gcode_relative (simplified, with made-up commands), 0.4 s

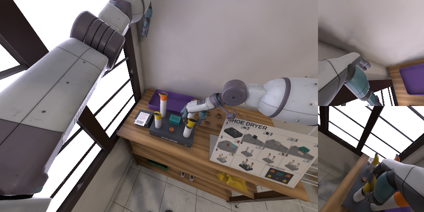R 475 -203 225, 0 0 -100, 41 91 0, 33, tips 21 29 153, 34 82 155, 9 83 155. L 923 46 550, -26 23 -94, -96 -4 26, 119, tips 21 14 152, 30 -130 154, 6 -130 154. Base. Camera 133 -4 711, 69 -3 -72, -5 -100 0

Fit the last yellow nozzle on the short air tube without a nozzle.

T1 G91 G1 X0.3 Y-0.2 Z-1.5 A0.0 B0.0 C0.0 S18.6
